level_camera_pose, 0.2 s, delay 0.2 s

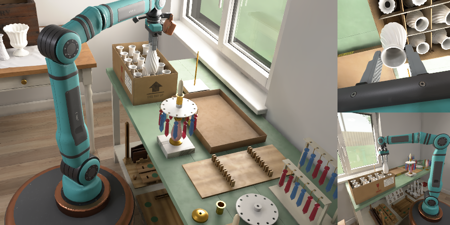R -40 660 1588, 0 100 0, -36 0 93, 42. Base. Camera 962, 3 55 83, 100 -6 0
R490665647500600500464500593042 B500500500

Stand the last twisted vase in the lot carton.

R490689647500600500464500593032
